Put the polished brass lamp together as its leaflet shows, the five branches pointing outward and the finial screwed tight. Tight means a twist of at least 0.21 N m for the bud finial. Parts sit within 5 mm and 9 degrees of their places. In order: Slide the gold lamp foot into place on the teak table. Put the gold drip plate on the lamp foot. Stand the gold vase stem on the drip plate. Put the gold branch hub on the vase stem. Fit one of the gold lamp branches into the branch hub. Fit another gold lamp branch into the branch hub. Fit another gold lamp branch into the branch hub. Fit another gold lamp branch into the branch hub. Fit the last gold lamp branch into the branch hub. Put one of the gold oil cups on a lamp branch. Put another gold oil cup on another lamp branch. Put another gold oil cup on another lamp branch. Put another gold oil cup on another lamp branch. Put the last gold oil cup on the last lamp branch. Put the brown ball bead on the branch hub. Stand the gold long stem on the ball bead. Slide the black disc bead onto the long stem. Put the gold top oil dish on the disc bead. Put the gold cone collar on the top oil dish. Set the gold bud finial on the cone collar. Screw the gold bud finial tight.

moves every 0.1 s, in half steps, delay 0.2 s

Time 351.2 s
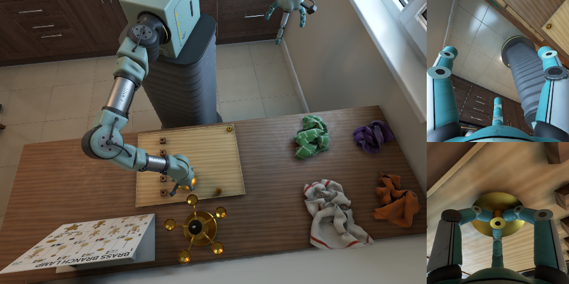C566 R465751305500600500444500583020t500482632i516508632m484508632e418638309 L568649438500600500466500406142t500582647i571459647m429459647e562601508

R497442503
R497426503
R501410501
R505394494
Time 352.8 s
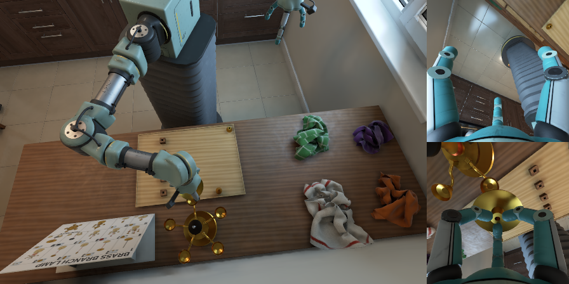C566 R479689285500600500449500586019t500482632i515508632m485508632e413630310 L568649438500600500466500406142t500582647i571459647m429459647e562601508

R542426424e591478483 Le501502496
R536456425500504500500e587478487
R529476429499504501500
R520492445
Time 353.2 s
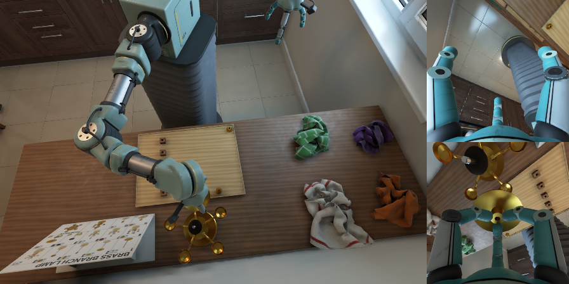C566 R486674273500600501451500587019t500482632i515508632m485508633e426627307 L568649438500600500466500406142t500582647i571459647m429459647e562601508

R514498461
hold
R501498493
hold
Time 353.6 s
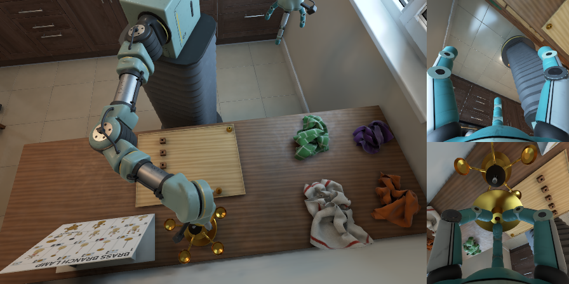C566 R490673264500600501453499588019t500482632i515508632m485508632e434626306 L568649438500600500466500406142t500582647i571459647m429459647e562601508

hold
hold
hold
hold
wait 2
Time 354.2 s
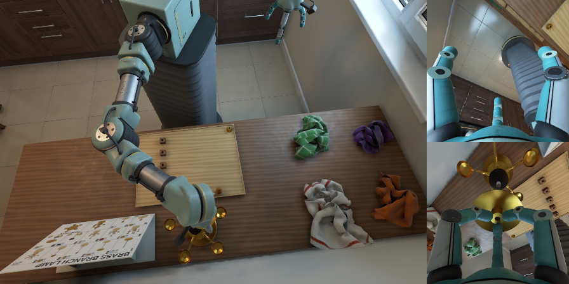C566 R490674263500600500453500588019t500482632i515508632m485508632e435626306 L568649438500600500466500406142t500582647i571459647m429459647e562601508

hold
R491494492
R482496481500500497500
R471496463
R464498454501500496500
R464496454
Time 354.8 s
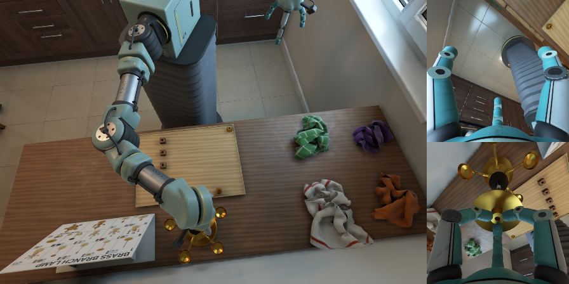C566 R488674260501600500453500588019t500482632i515508632m485508632e435626306 L568649438500600500466500406142t500582647i571459647m429459647e562601508

R470498465
R481502480
R490510493
R496516499t500507495i490495494
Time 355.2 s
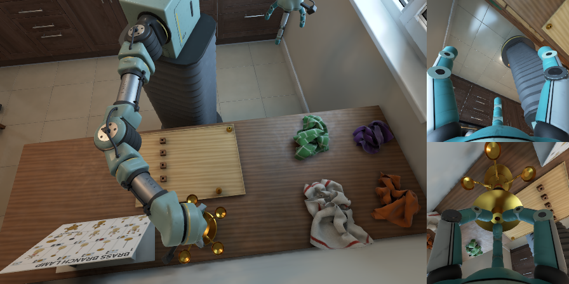C566 R483675253502600501452500588019t500482632i515508632m485508633e436625306 L568649438500600500466500406142t500582647i571459647m429459647e562601508

R497520503
R499520504
R499518504
hold
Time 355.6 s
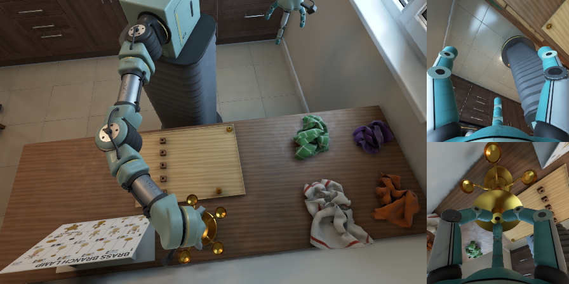C566 R483678252502600501453500588019t500482632i515508632m485508633e436627306 L568649438500600500466500406142t500582647i571459647m429459647e562601508

hold
R497504503
hold
hold
